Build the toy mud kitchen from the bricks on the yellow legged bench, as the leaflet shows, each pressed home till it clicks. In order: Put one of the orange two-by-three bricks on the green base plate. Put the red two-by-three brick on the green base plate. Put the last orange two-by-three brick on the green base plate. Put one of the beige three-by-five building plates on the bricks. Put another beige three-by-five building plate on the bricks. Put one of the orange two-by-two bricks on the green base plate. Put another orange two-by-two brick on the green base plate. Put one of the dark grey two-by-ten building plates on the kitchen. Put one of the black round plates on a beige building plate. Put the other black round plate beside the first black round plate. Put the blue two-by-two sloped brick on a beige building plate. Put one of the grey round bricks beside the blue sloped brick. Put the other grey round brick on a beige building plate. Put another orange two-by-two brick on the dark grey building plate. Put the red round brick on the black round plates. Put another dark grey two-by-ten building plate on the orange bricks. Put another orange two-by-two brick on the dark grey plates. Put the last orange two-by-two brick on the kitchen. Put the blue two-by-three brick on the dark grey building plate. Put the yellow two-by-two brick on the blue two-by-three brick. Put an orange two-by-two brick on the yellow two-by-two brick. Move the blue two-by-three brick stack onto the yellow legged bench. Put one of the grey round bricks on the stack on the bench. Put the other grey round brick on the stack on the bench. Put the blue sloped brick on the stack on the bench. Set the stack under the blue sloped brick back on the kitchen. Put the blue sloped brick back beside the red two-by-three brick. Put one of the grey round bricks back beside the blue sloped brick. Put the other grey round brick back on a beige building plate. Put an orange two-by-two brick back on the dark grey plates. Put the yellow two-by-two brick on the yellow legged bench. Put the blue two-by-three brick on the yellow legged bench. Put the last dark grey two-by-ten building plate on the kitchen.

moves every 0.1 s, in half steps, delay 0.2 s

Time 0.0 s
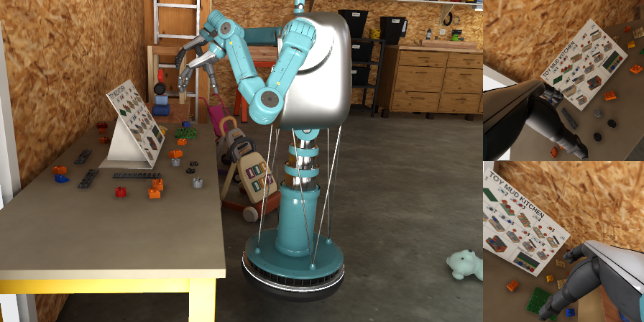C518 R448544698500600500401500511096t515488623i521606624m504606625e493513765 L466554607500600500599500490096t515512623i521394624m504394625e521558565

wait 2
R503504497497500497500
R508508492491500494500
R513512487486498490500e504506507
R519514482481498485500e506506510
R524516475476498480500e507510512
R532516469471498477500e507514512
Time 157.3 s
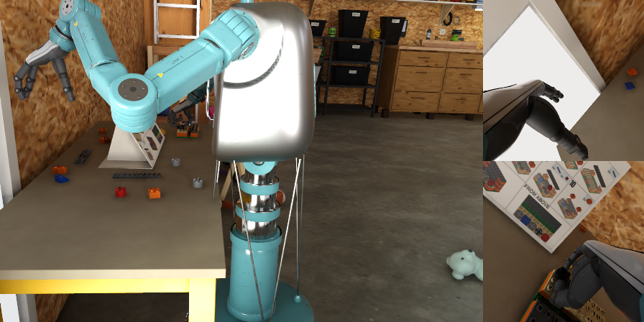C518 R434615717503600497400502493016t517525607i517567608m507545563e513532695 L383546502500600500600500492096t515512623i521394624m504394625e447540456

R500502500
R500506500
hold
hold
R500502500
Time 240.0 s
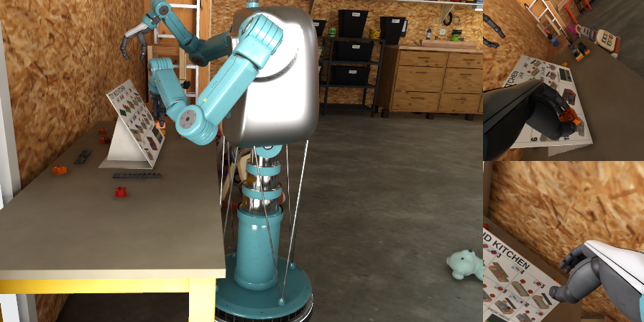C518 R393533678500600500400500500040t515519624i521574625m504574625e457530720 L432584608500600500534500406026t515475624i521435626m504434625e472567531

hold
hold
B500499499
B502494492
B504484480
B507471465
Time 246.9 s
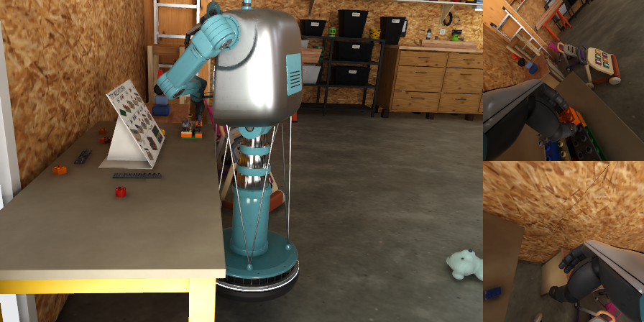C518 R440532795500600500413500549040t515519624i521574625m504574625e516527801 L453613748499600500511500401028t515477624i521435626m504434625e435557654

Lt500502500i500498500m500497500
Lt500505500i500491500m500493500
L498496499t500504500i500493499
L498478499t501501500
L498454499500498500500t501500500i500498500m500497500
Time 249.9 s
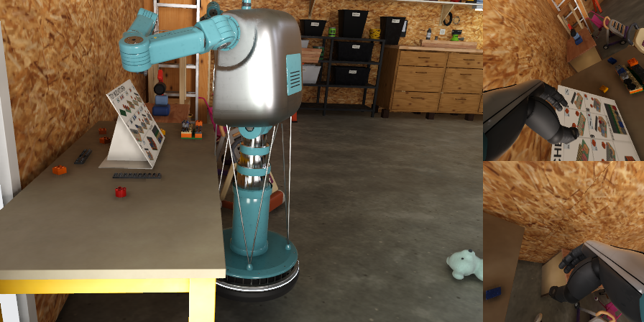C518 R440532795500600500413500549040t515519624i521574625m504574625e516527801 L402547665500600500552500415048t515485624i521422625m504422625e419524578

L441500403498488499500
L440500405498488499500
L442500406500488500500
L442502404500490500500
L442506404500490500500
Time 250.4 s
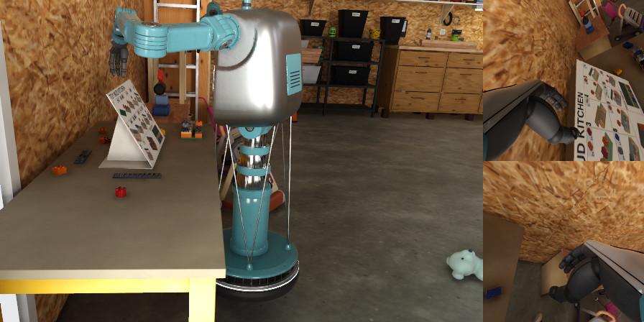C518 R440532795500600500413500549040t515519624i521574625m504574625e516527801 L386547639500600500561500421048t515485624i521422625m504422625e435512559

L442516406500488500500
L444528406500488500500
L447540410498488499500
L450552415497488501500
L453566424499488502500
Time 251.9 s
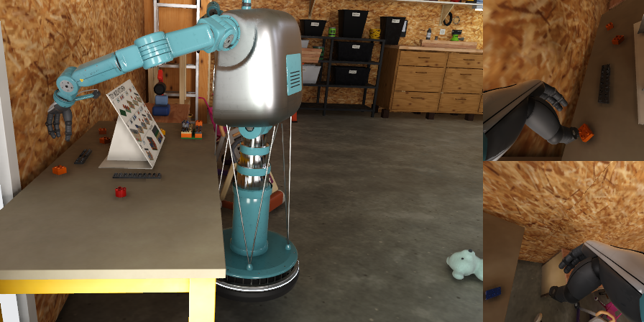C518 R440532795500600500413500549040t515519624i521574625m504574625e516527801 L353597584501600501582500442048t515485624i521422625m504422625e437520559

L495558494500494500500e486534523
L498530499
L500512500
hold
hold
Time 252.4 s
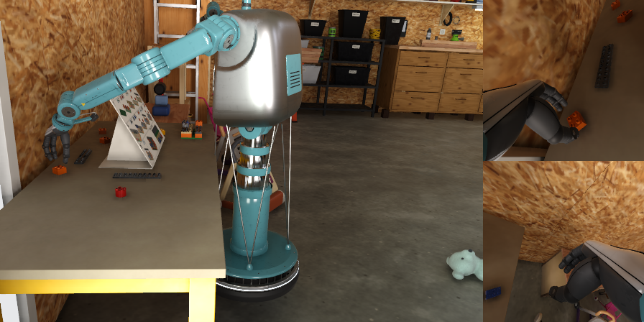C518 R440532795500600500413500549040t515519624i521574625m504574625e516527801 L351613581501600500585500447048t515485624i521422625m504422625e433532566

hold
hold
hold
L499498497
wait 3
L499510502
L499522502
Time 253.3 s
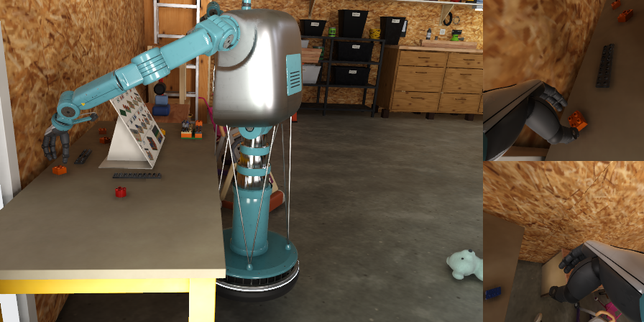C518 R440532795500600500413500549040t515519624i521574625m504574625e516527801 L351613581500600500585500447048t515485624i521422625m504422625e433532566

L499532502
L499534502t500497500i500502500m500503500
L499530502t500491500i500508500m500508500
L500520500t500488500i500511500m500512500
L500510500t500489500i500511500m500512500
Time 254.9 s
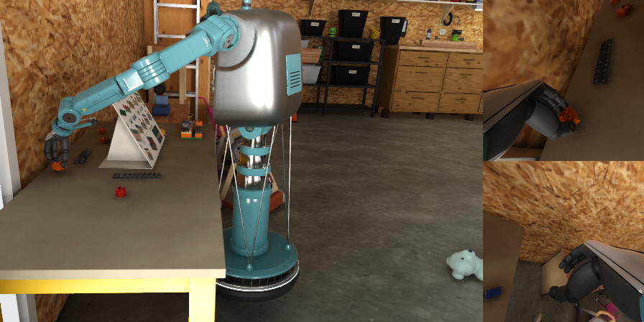C518 R440532795500600500413500549040t515519624i521574625m504574625e516527801 L351616581500600500585500447026t515474624i521433625m505433625e433535568

L500482500
hold
hold
hold
L505480506500506500500
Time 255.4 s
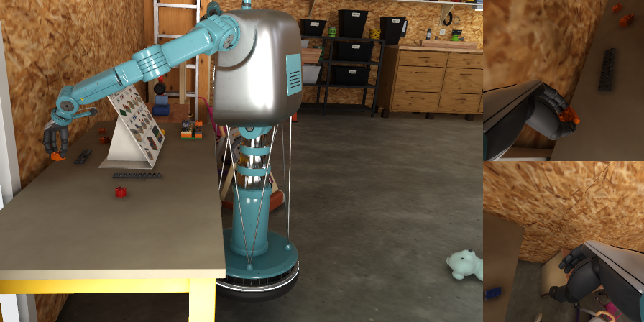C518 R440532795500600500413500549040t515519624i521574625m504574625e516527801 L351608581500600500585500447026t515474624i521433625m505433625e434529564

L510458514500514500500
L516432522500522500500
L522414530500528500500
L525402533500532500500
L525400533501534498500
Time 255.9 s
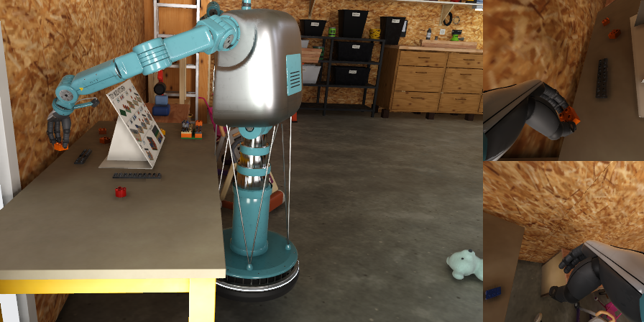C518 R440532795500600500413500549040t515519624i521574625m504574625e516527801 L353598585500600500578500437026t515474624i521433625m505433625e435524561

L525398533501534498500
L526398536503534499500
L532402539503534499500
L536406545501534498500
L540414553500532500500
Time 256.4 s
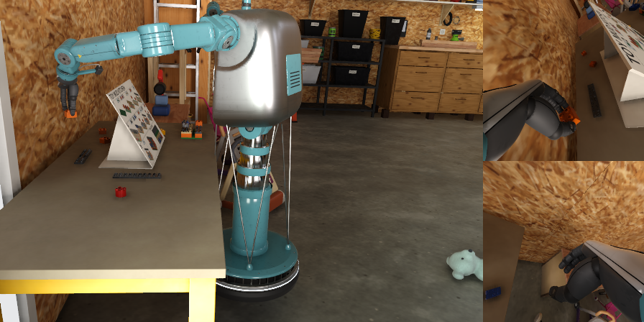C518 R440532795500600500413500549040t515519624i521574625m504574625e516527801 L360572594500600500556500417026t515474624i521433625m505433625e439512556

L546424561501532498500
L553436570503534499500
L560450576503534499500
L562464581501534498500
L563476585501534498500
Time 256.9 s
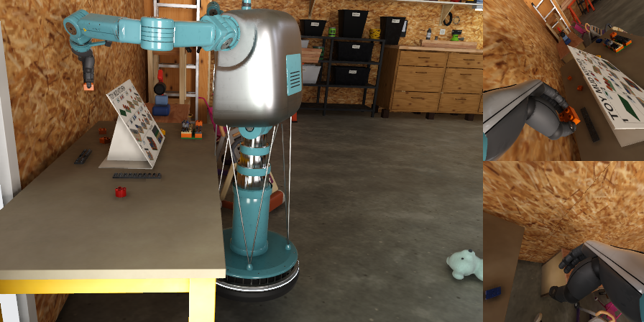C518 R440532795500600500413500549040t515519624i521574625m504574625e516527801 L373551609500600500528500404026t515474624i521433625m505433625e440508555

L565488586501532498500e482510511
L567496586503532499500e478514516
L567498586503534499500
L567502586501534498500
L566500588500532500500
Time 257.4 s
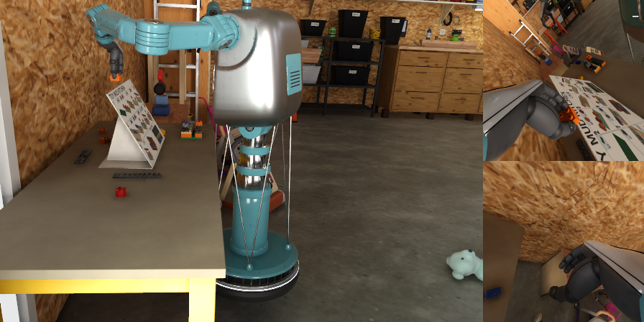C518 R440531795500600500413500549040t515519624i521574625m504574625e516527801 L390547632500600500498500400026t515474624i521433625m505433625e436510558

L567500586500532500500
L567500586501534498500
L567500586503534499500
L567500586503532499500e449528574
L567500586500532500500
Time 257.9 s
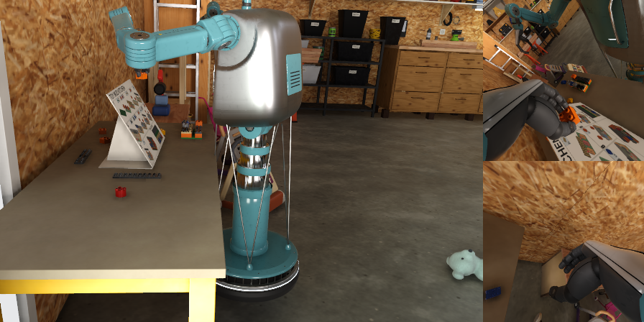C518 R440532795500600500413500549040t515519624i521574625m504574625e516527801 L408547655501600499468499405026t515474624i521433625m505433625e425521570

L567500586500534500500
L567504586501534498500
L568512585501532498500
L566522584500532500500
L564532581502532501500
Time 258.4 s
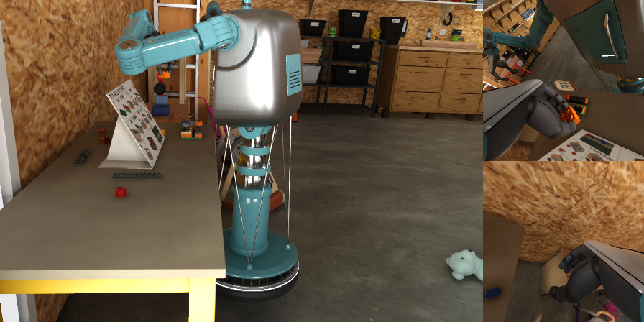C518 R440531795500600500413500549040t515519624i521574625m504574625e516527801 L426548677501600499441500419026t515474624i521433625m505433625e412528593

L561544578503532499500
L555558570503532499500
L549570564502534501500
L543582556500534500500
L539588550500532500500
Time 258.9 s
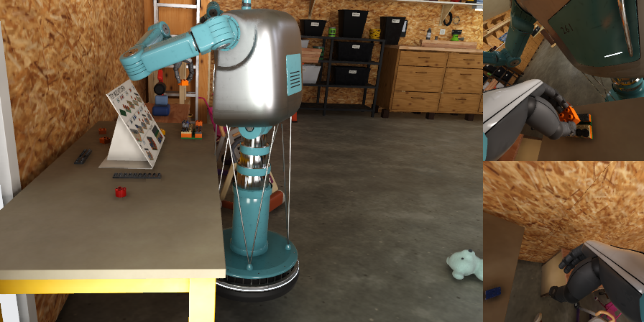C518 R440532795500600500413500549040t515519624i521574625m504574625e516527801 L442560698501600499420500440026t515474624i521433625m505433625e409536619

L535594543502532501500
L530596537502532501500
L527598534502532501500e530528550
L525600533500532500500e534524551
L523600528500532500500e537524549
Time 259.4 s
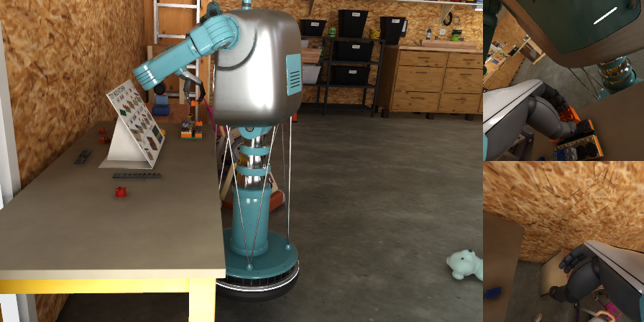C518 R440532795500600500413500549040t515519624i521574625m504574625e516527801 L451584710501600499406500467026t515474624i521433625m505433625e417546636

L517594520502530501500
L509572511502520501500
L503546505502510501500
L501526503
L500512500
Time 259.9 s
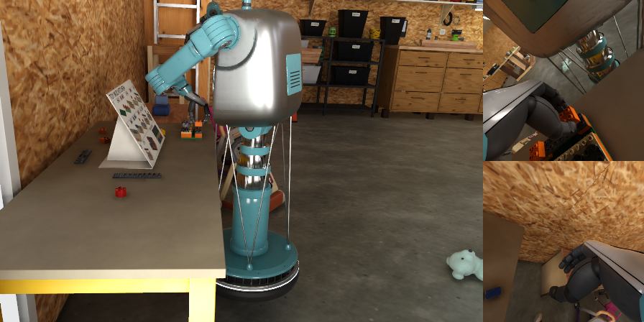C518 R440532795500600500413500549040t515519624i521574625m504574625e516527801 L455607715501600498400501491026t515474624i521433625m505433625e425552647

L500506500
L498504499499500502500
hold
hold
hold
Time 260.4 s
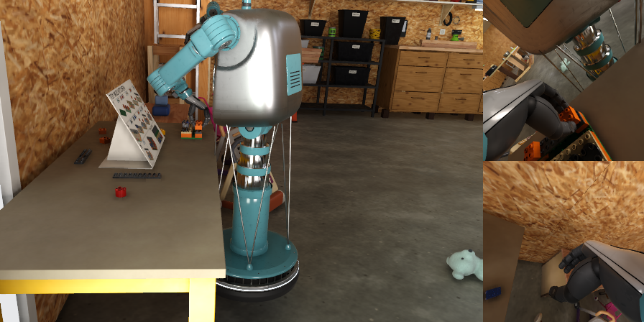C518 R440532795500600500413500549040t515519624i521574625m504574625e516527801 L455610715500600499400500492026t515474624i521433625m505433625e427553648

L503506499
L503510497
L501508498
L500504500
L500504500
L502504501
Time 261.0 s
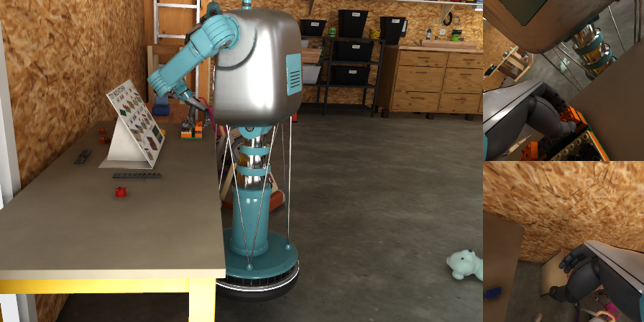C518 R440532795500600500413500549040t515519624i521574625m504574625e516527801 L455611715500600499400500492026t515474624i521433625m505433625e427554648

L500504500
L500504500
hold
Lt503478494m500509498
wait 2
L500508500t503474492i499516495m500509497
L500514500t504472490i499518494m500510496
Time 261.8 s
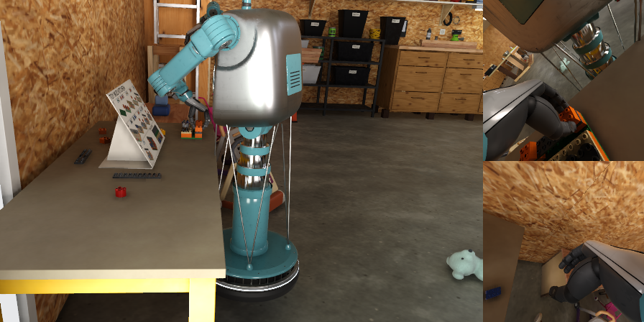C518 R440532795500600500413500549040t515519624i521574625m504574625e516527801 L456612715500600499400500492026t515474624i521433625m505433626e428554648

L500520500
L501522498
L501518498
Lt502471490m500510497
L498518499
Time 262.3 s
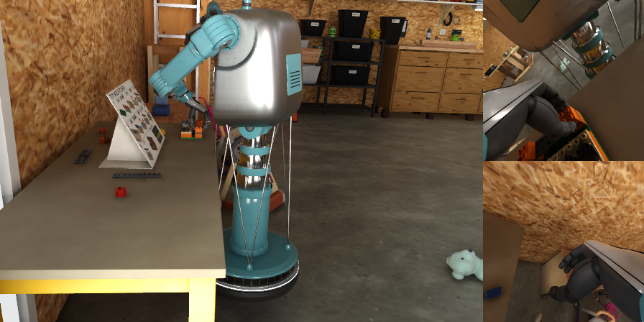C518 R440531794500600500413500549040t515519624i521574625m504574625e516527801 L456613715500600499400500492025t516474624i521434625m504434625e428554648

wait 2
L498508499t502478493i499513496m500508497
L499500497t500492498i500505499m500503499
L498500499t500501500i500499500m500499500
Lt500501500i500499500m500499500
Lt500502500i500498500m500498500
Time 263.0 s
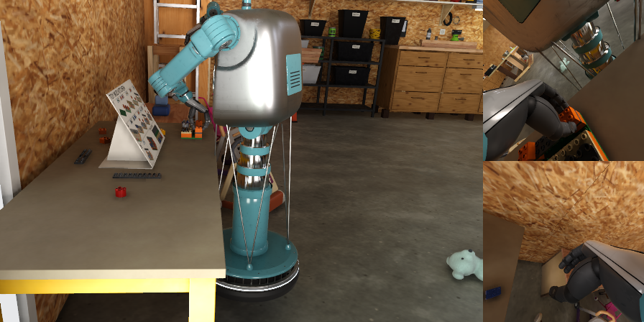C518 R440532795500600500413500549040t515519624i521574625m504574625e516527801 L456613715500600499400500492027t515475624i521433625m504433625e428555648

Lt500502500i500498500m500498500
Lt500505500i500495500m500494500
L502498501t500504500i500495500
L502480501
L499462496
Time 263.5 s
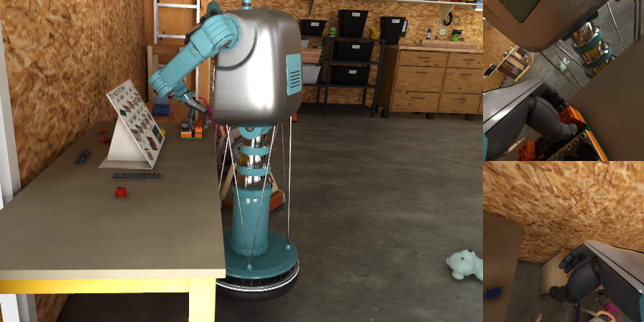C518 R440531795500600500413500549040t515519624i521574625m504574625e516527801 L455613715500600499400500492036t515479624i521429625m504428625e428554648

L492454472
L485456443
L478468417
L476482404e469492406
L475494400e475490402
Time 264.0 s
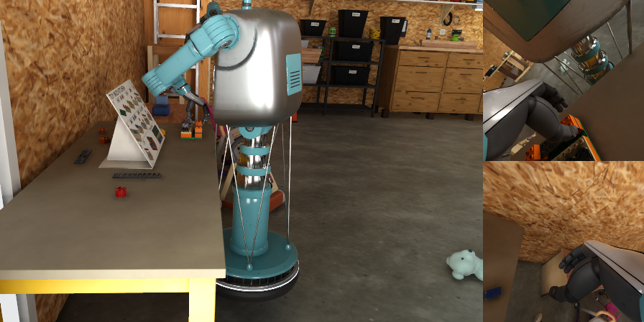C518 R440532795500600500413500549040t515519624i521574625m504574625e516527801 L454603707499600499400499492040t515481624i522426625m504426625e423553642

L473498399
L474502397
L473502399
L475504402
L478508411
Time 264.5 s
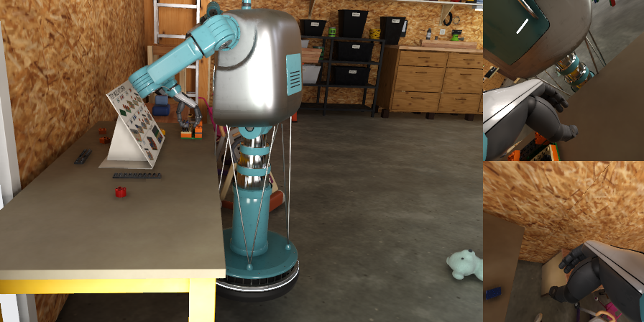C518 R440532795500600500413500549040t515519624i521574625m504574625e516527801 L447602680500600499400499492040t515481624i522426625m504426625e418550615

L482512431
L487512454
L495508477
hold
hold
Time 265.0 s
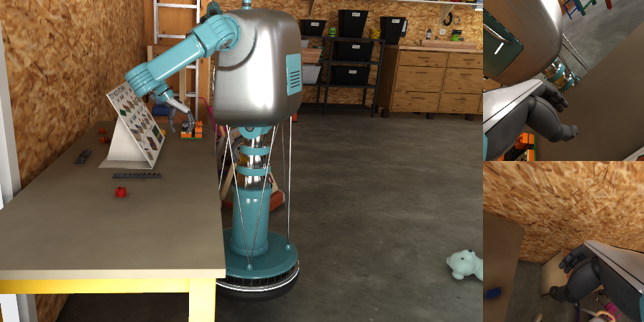C518 R440532795500600500413500549040t515519624i521574625m504574625e516527801 L442604662500600499400500492040t515481624i522426625m504426625e420546595

hold
hold
hold
L500502500
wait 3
B498504500
B492515500
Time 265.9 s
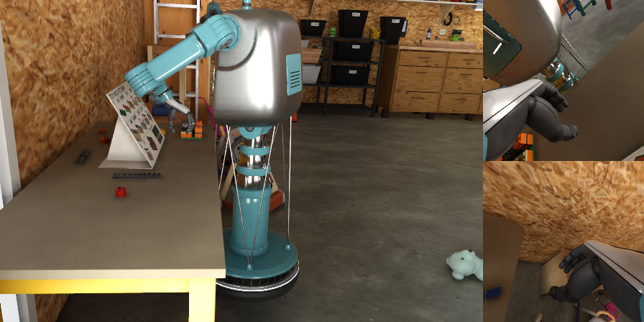C518 R440532795500600500413500549040t515519624i521574625m504574625e516527801 L442605662500600499400500492040t515481624i522426625m504426625e420546595

B485527499
B481532498
B484528499
B492515500
hold
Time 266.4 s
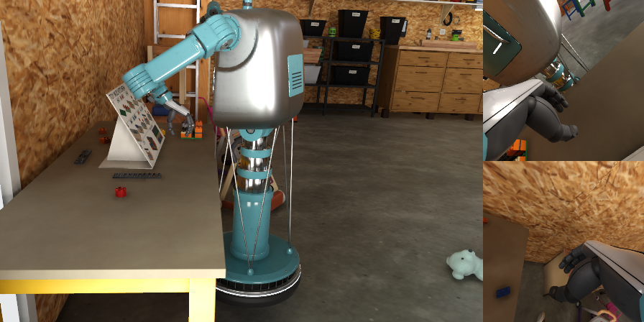C518 R441531783500600500413500549040t515519624i521574625m504574625e517527790 L443605651500600499400500492040t515481624i522426625m504426625e421546584

hold
hold
hold
hold
hold
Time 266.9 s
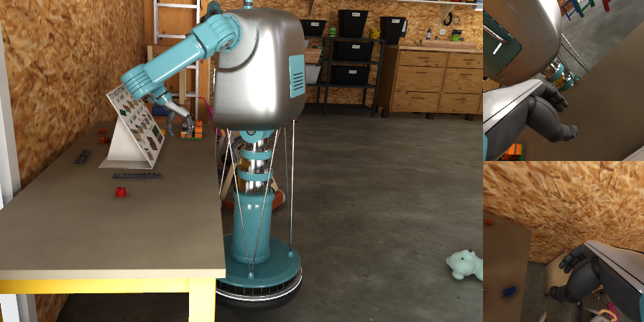C518 R441532780500600500413500549040t515519624i521574625m504574625e518527786 L443605647500600499400500492040t515481624i522426625m504426625e421546580

hold
L500500500
hold
hold
E504500
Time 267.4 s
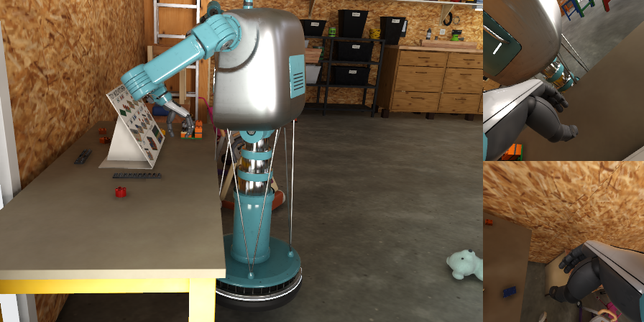C518 R441531780500600500413500549040t515519624i521574625m504574625e518527786 L443605647500600499400500492040t515481624i522426625m504426625e421546580

E519502
E543504
E573506
E603508
E628511
E647512
